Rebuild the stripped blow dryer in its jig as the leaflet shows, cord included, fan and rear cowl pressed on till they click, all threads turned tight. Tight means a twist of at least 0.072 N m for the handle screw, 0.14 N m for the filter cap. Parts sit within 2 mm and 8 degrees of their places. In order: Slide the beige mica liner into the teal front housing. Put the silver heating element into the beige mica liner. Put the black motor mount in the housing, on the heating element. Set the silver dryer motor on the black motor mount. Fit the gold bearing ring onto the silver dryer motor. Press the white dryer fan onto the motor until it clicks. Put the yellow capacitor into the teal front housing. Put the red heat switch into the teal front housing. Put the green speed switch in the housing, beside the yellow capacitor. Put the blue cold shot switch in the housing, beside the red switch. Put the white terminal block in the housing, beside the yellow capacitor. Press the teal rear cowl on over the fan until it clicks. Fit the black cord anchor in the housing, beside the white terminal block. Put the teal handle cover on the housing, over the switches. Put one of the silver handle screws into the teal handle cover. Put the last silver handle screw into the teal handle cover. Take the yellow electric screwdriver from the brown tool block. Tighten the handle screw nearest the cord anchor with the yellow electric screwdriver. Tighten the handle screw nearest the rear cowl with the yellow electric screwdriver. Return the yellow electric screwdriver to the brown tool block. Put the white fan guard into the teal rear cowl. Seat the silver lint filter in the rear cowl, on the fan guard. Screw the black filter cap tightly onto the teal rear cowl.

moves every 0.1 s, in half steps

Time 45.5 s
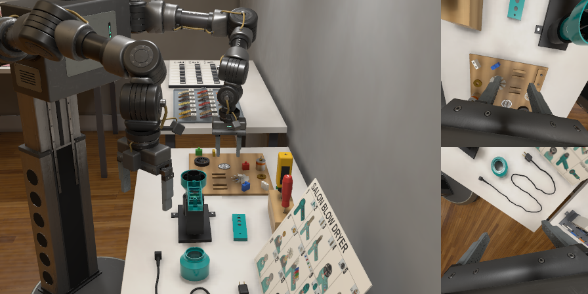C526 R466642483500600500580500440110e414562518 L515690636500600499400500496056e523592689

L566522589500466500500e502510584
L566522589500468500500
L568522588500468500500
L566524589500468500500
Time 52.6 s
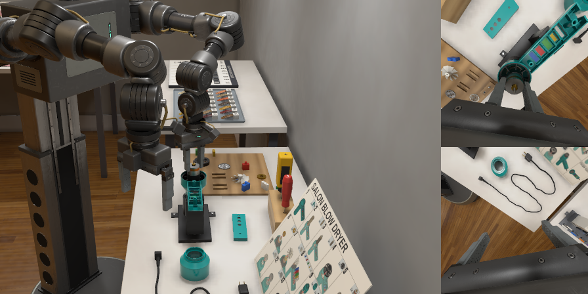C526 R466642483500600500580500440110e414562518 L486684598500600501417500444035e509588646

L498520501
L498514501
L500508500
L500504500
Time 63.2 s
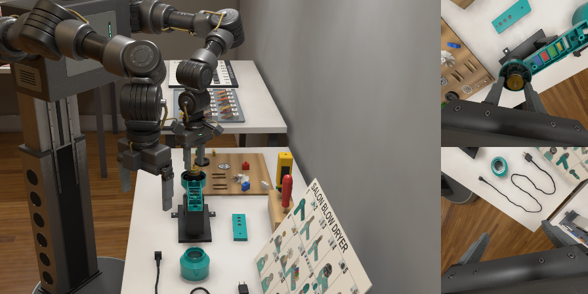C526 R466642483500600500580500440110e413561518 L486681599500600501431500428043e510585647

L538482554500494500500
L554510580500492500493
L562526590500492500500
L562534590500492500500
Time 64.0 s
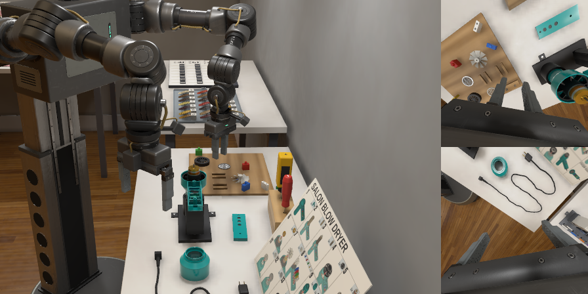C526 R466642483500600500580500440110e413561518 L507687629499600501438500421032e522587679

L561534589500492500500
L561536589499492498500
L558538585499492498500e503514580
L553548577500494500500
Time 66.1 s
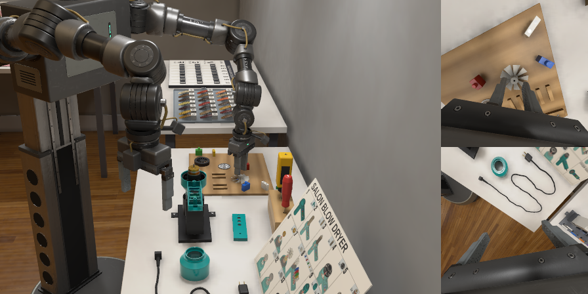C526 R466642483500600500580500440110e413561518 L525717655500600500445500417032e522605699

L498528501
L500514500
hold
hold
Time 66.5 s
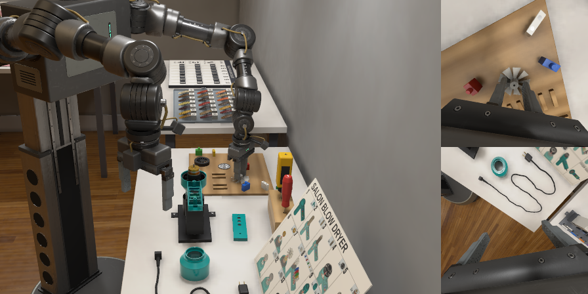C526 R466642483500600500580500440110e414561518 L525721655500600500445500417032e521608698

hold
L500500500500500500467
hold
hold
hold
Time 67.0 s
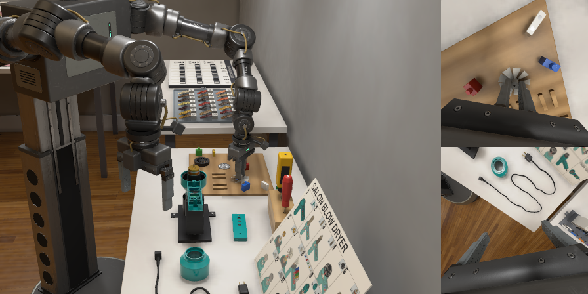C526 R466642483500600500580500440110e414561518 L525721655500600500445500417016e521608698

hold
hold
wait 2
L492478490
L484456478e507470489
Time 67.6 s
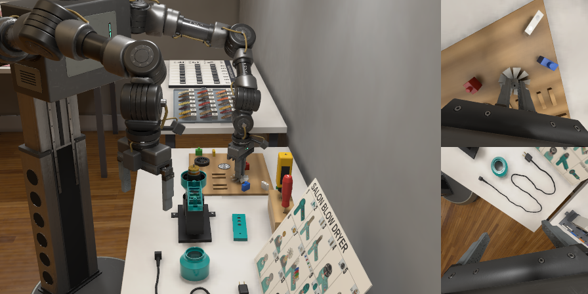C526 R466642483500600500580500440110e414561518 L524719654500600500445500417015e522608698

L469438456e508460474
L456436437e505464456
L449432423500498500500e503466442
L447434421
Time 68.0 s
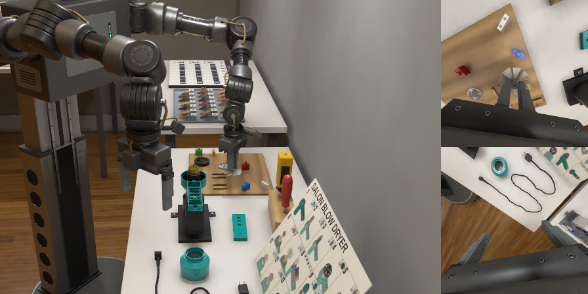C526 R466642483500600500580500440110e414561518 L516706642501600500445500416015e523600691

L447434423
L447436423501498502500
L447434423
L445436424
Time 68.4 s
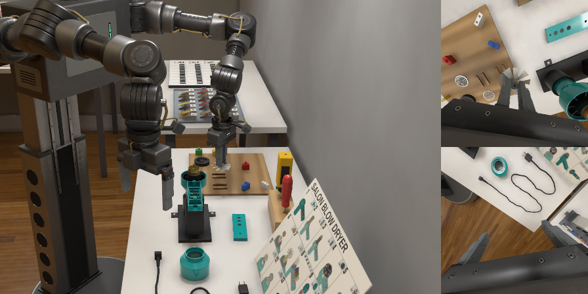C526 R466642483500600500580500440110e414561518 L506694627500600500446500416015e522594678

L447434423e483456421
L445434422
L447434421500498500500
L447434423
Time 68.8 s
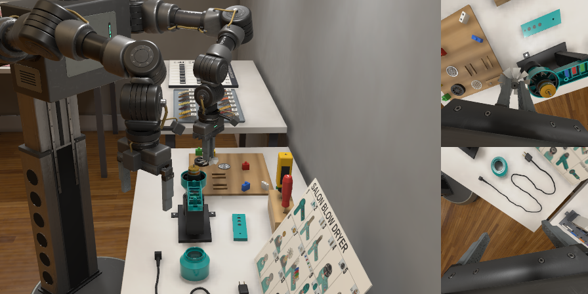C526 R466642483500600500580500440110e414561518 L495681612500600500447500415015e518586663

L447434423e462444422
L449440427e455438422
L462468446
L475498466500498500500
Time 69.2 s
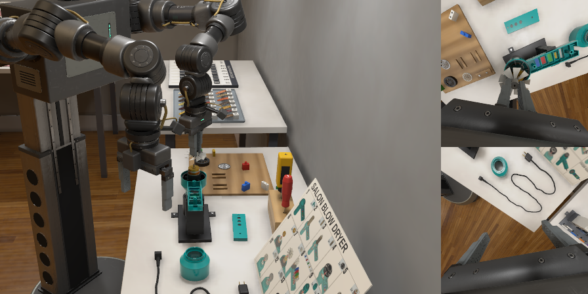C526 R466642483500600500580500440110e414561518 L486672599500600501447501415015e510576649

L491514486
L499512496
L503508501
hold
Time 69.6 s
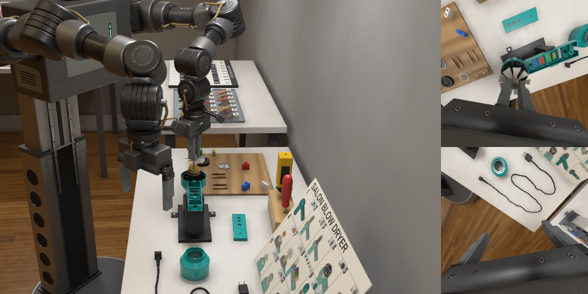C526 R466642483500600500580500440110e414561518 L486674598500600500448500415015e509578647

hold
hold
hold
hold
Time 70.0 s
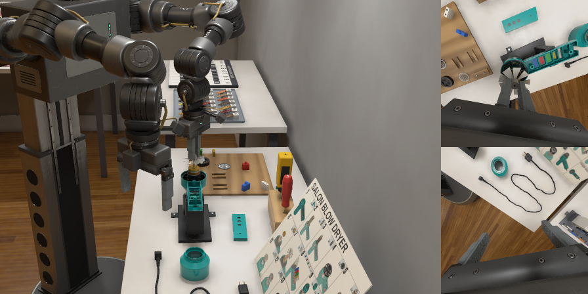C526 R466642483500600500580500440110e414561518 L486674598500600501448500415015e509578647

L500508500
L500518500
L500528500
L500528500
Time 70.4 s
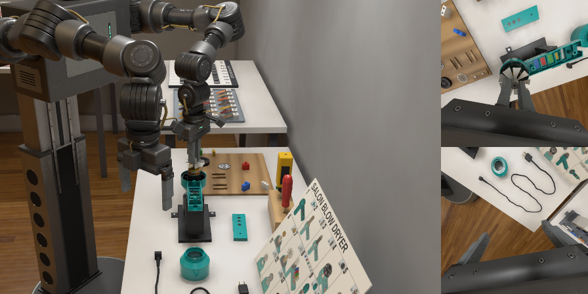C526 R466642483500600500580500440110e414561518 L486678598500600501448500415015e509580647

L500522500
L500512500
hold
L500504500
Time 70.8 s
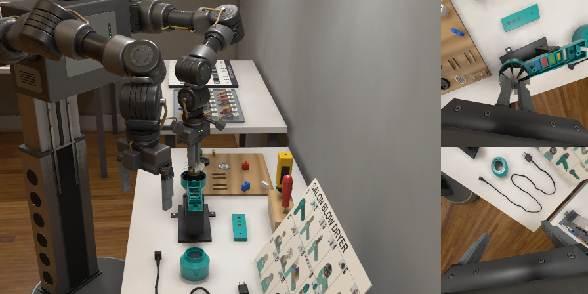C526 R466642483500600500580500440110e414561518 L486680598500600500448500415015e509583646

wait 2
L500510500
L498514501
L498520501
L498526501
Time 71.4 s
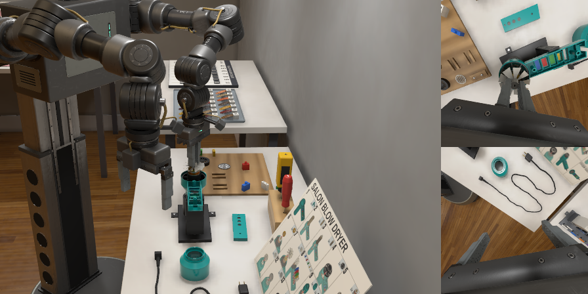C526 R466642483500600500580500440110e414561518 L486680598501600500448501415015e509583646

L498530501
L500532500
L500534500
hold
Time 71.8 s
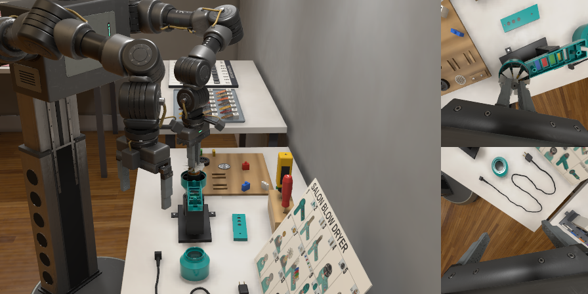C526 R465642483500600500580499440110e414561518 L486680598501600500447500415015e509583646

L500524500
L500514500
L500506500
L498500501
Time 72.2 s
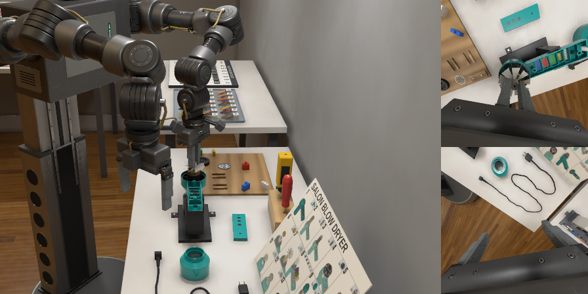C526 R466642483500600500580500440110e413562518 L486680598500600500448501415015e509583646

hold
L498500501
hold
hold
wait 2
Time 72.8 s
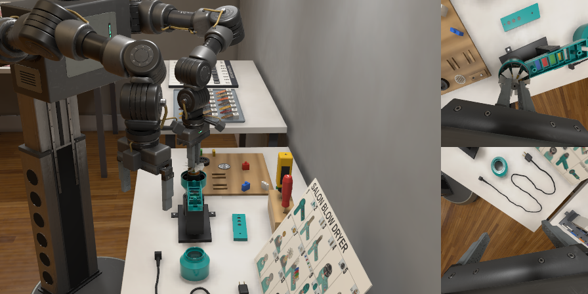C526 R466642483500600500580500440110e413561518 L486680598500600500448500415015e509583646

L500500500500500500512
hold
hold
hold
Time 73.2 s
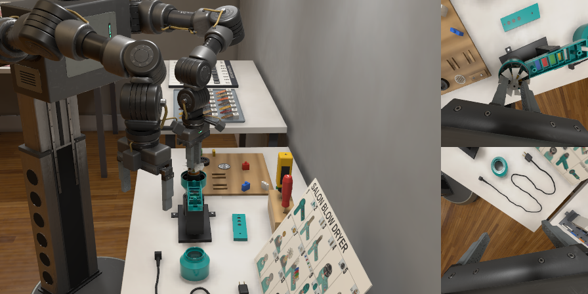C526 R466642483500600500580500440110e414561518 L486680598500600500448500415027e509583646

L501486502
L500460506
L504454530500494500500
L509472567500486500500e532472559
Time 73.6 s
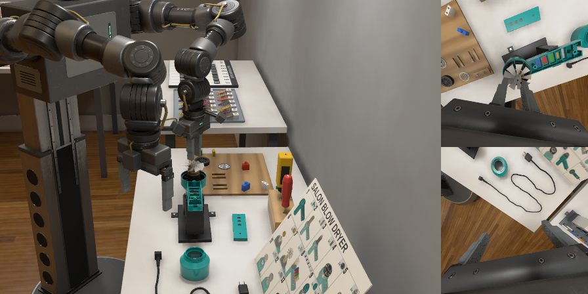C526 R466642483500600500580500440110e414561518 L486674601500600500450500413027e510579649

L514498599500480500513
L517514613501480502500
L517524613501478502500
L516528611500478500500
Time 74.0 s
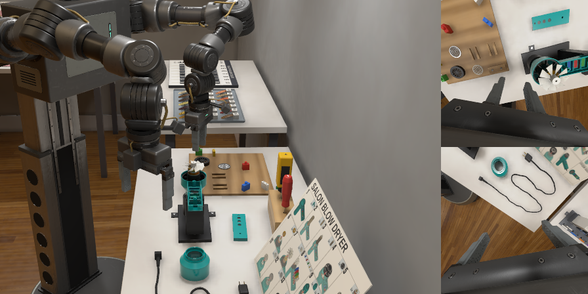C526 R466642483500600500580500440110e414561518 L489677623500600500463500407040e518580665

L514528610500478500500
L514526610500478500500
L514526612500478500500e518516604
L517526613500478500500
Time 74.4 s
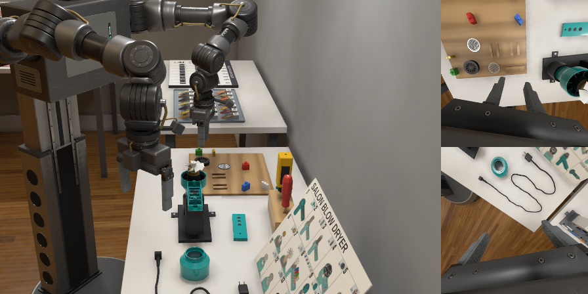C526 R466642483500600500580500440110e413561518 L492682644500600500477500403040e523584685

L517526613500478500500
L516526611500478500500
L514526612502478499500
L514526612502478499500
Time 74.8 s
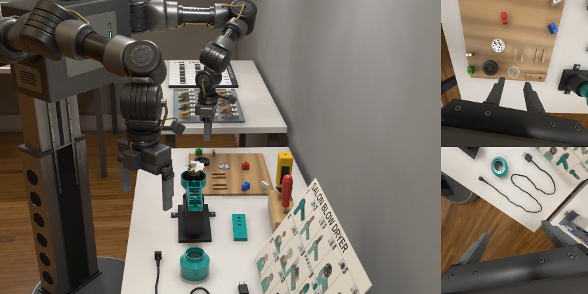C526 R466642483500600500580500440110e414561518 L495687666500600500492500400040e523588709

L515526614502478499500e474514630
L515526614500478500500e460510633
L516526611500478500500e448518633
L516528609500478500500e436524631
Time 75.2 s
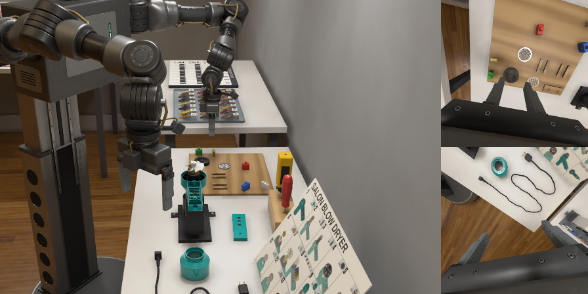C526 R466642483500600500580500440110e414561518 L498692688500600500507500400040e516592735

L515542601500480500500
L511564585500484500500
L508574559500490500500
L504570530
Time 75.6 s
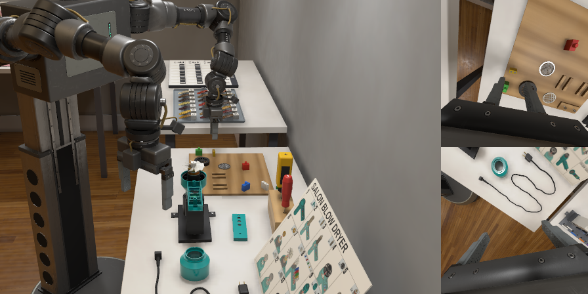C526 R466642483500600500580500440110e413561518 L500705703499600500517500401040e506597752

L503550509
L500530500
L499512498
hold
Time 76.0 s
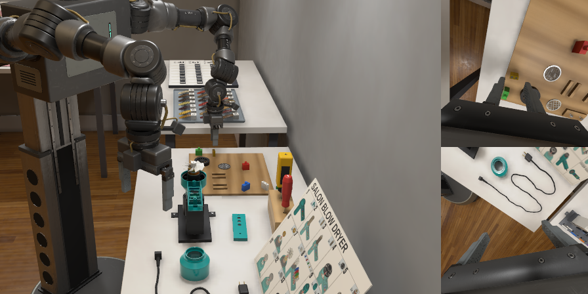C526 R466642483500600500580500440110e413561518 L501710704500600500517500401040e506600751

L500500500500498500500
L500500500
hold
hold
L498518501502498499496
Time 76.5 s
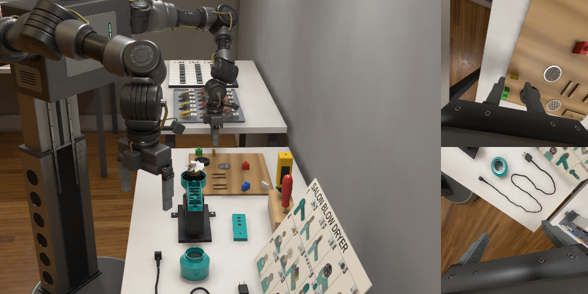C526 R466642483500600500580500440110e413561518 L501710704500600500518500402040e506600751

L498536501502496499500
L500546500500494500500e502530489
L500542500500494500496e499530492
L500528500
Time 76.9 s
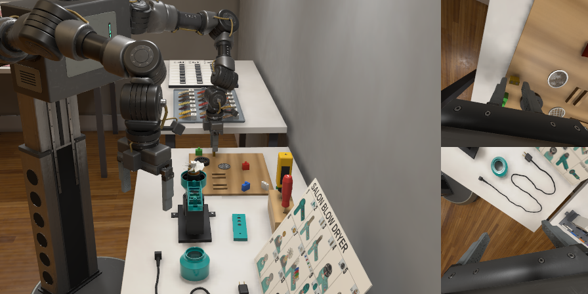C526 R466642483500600500580500440110e413561518 L501718704500600500521501402032e507605748

L500514500
hold
hold
hold
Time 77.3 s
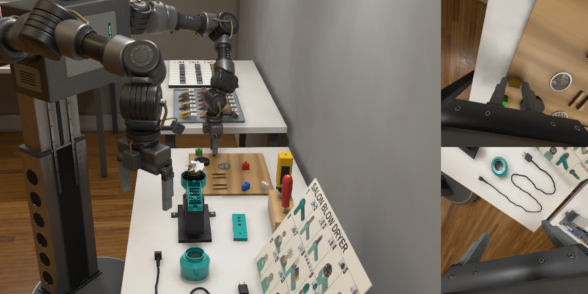C526 R466642483500600500580500440110e413561518 L501720704500600501522501402032e507606748

L500500500500500500496
hold
hold
L500498500500500500496
L499498498500500500496
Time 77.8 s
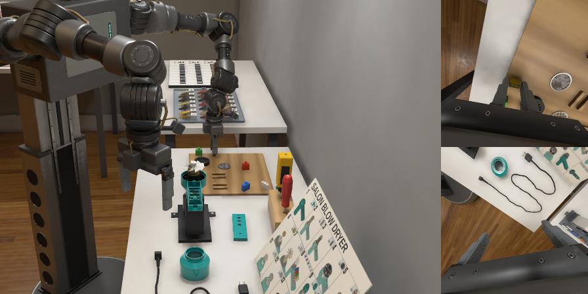C526 R466642483500600500580500440110e414561518 L501720704500600501522501402025e507606748

L500500500500500500496
L500500500500500500496
L500500500500500500496
hold
L500500500499500498496
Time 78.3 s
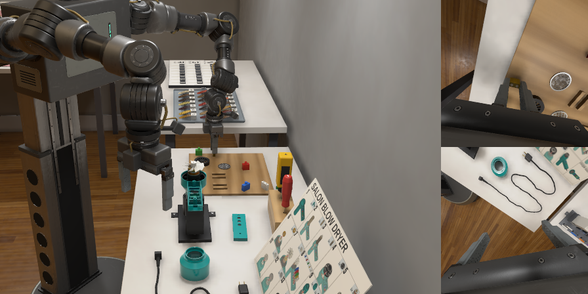C526 R466642483500600500580500440110e413561518 L501720704500600501522501402021e507606748

hold
hold
L499470498
L497438492501498502500
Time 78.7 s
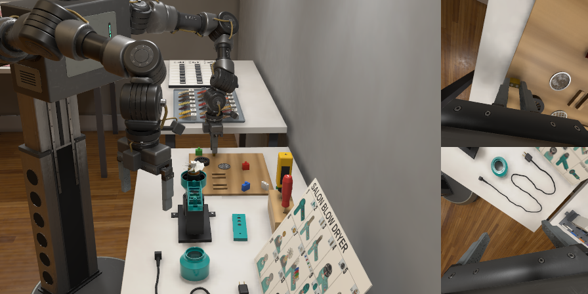C526 R466642483500600500580500440110e413561518 L501718704500600500522500402021e506606749

L497412473500492500500
L493406451500486500500
L493416426500478500500e537472449
L492432405501472502500e553478411
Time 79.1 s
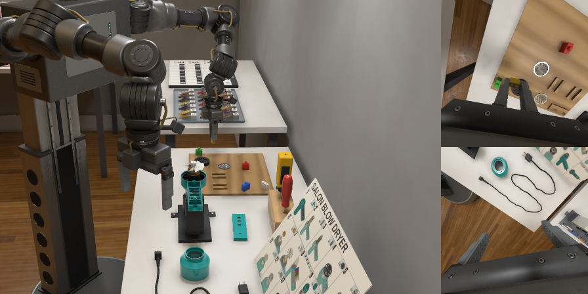C526 R466642483500600500580500440110e414561518 L499701695501600499530499405021e509599747

L491450393503468501500
L489460387503466501500
L489466385500466500500
L489466385500466500500
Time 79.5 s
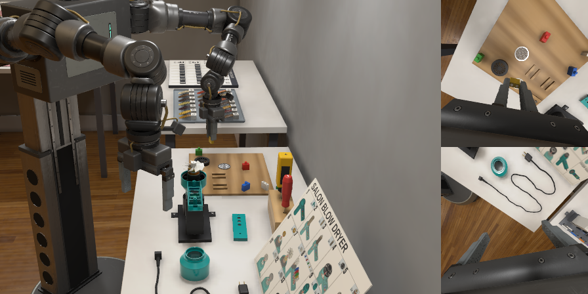C526 R466642483500600500580500440110e413561518 L498692674500600501550500414021e520597723

L489466385500466500500e528478371
L487466386500464500500e521462367
L489466387500464500500e509456370
L489466387500466500500e501460379
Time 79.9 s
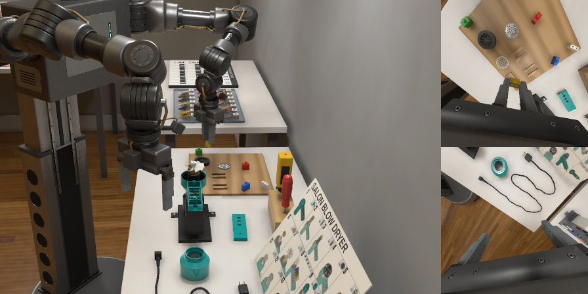C526 R466642483500600500580500440110e414561518 L496686651500600501569500428021e524591697

L489464385498466501500e493466390
L488466388498466501500
L488464388498466501500e478468395
L488468388500466500500e473458395
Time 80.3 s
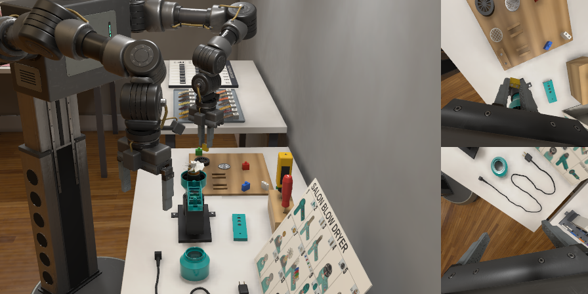C526 R466642483500600500580500440110e414561518 L493679629500600500584500446021e521585676

L489466387500466500500e466464398
L491466384500466500500e465472408
L488466388500466500500e456474405
L489466387498466501500e451464409
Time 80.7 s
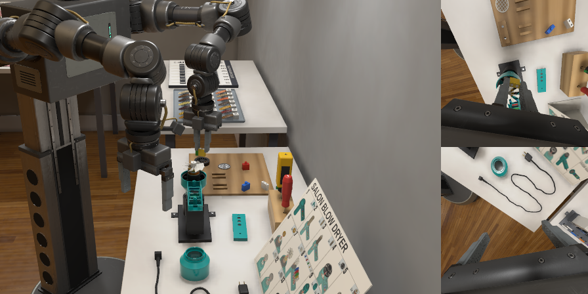C526 R466642483500600500580500440110e413561518 L491672606500600501594501467021e514578656

L489466387497466499500e444470409
L489468387499466498500
L489472385500464500500
L490488389500466500500
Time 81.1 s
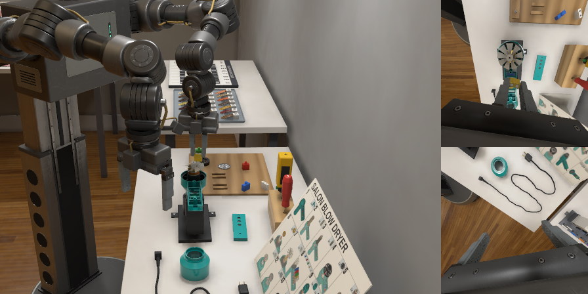C526 R466642483500600500580500440110e413561518 L489666584500600501599501490021e502574639

L490524402497470499500
L493560422497476499500
L497574455499486498500
L501568480
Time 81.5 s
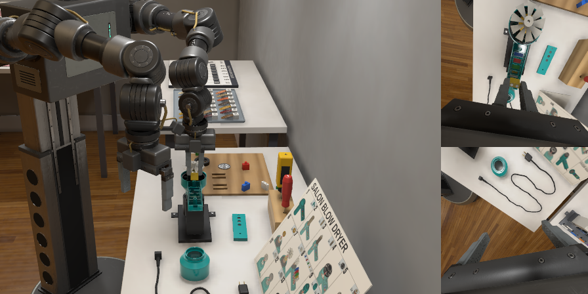C526 R466642483500600500580500440110e413561518 L488674568499600501600501507021e490583625

L503546497
L501524504
L499508503
hold
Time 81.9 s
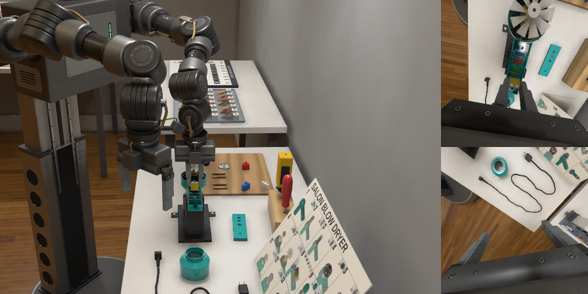C526 R466642483500600500580500440110e413561518 L488681568500600501600500507021e489588624

L500502500
hold
hold
hold
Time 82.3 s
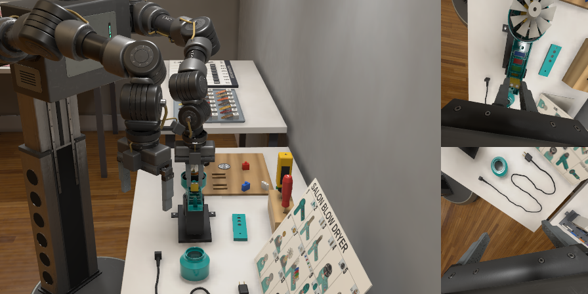C526 R466642483500600500580500440110e413561518 L488681568500600501600500507021e489588624

hold
L501520502500498500500
L503540501
L501544502
L501534502
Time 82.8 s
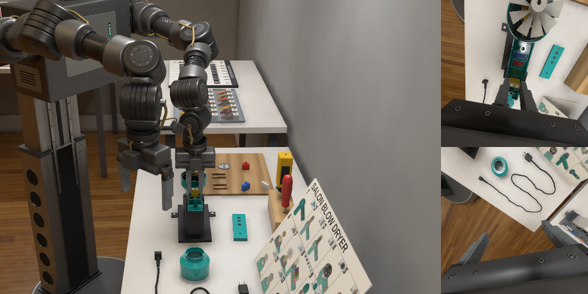C526 R466642483500600500580500440110e413561518 L488687568500600501600500508021e488592623

L501518502
L501512502
hold
hold
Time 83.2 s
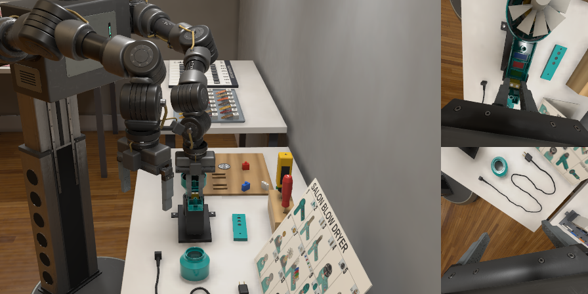C526 R466642483500600500580500440110e413561518 L488689568500600501600500508021e488594623

hold
L500500500500500500510
L500500500500500500508e499496496
Le499496496
L500500500
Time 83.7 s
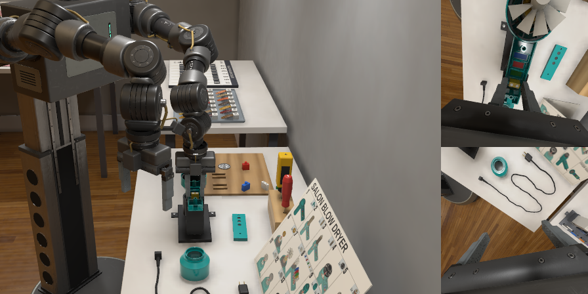C526 R466642483500600500580500440110e413561518 L488689568500600501600500508029e488594623

L501484502
L501456502
L504426511
L509406524500498500500e537424532
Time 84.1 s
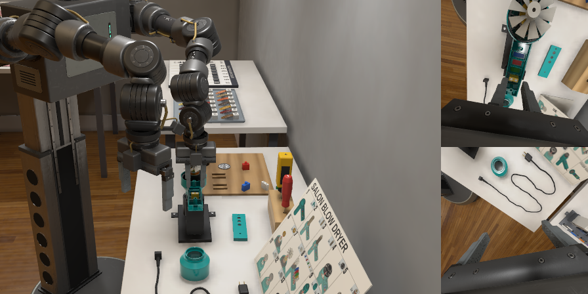C526 R466642483500600500580500440110e414561518 L489680569500600500600500508029e490589625

L520412550e552430551
L530436578500496500500e566446572
L539472599501496502515
L542506606501494502500
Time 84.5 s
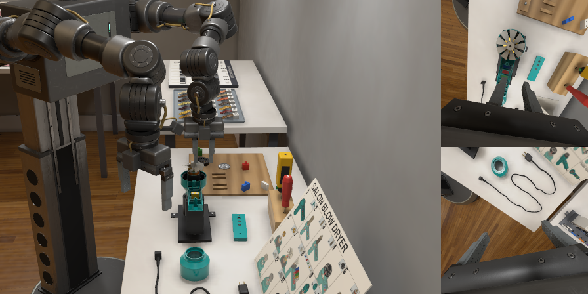C526 R466642483500600500580500440110e414561518 L495669584500600500599500510040e502578638

L544528605
L542538606500496500500
L541540604500496500500e549516591
L539540605500494500500
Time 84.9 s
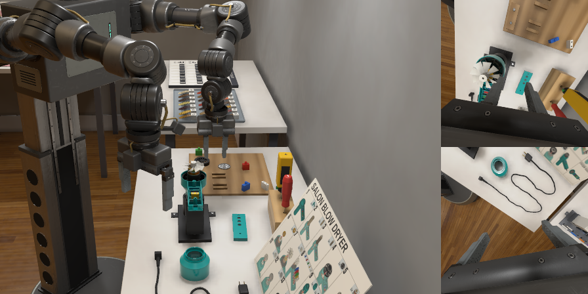C526 R466642483500600500580500440110e414561518 L503676605500600500599500514044e514581656

L539540605
L540542605501496502500
L541542604501496502500
L541542602500496500500
